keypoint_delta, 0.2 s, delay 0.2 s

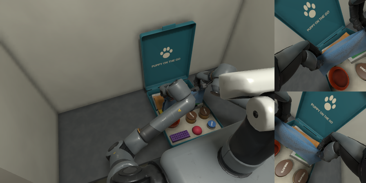R 271 733 618, 0 100 -1, -31 1 95, 2, tips 18 41 122, 25 61 124, 6 60 124, -14 43 56. L 103 740 563, 1 100 -1, 31 -1 -95, 2, tips 18 -42 121, 25 -62 125, 6 -59 124, -14 -43 56. Base. Camera 930, -7 76 64, 100 9 0

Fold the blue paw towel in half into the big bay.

R500500499499501505502500496t503518492i499489496m500488494r500500500 L500500500499500504502500496t502483493i499513495m500510496r500500500 B500500500
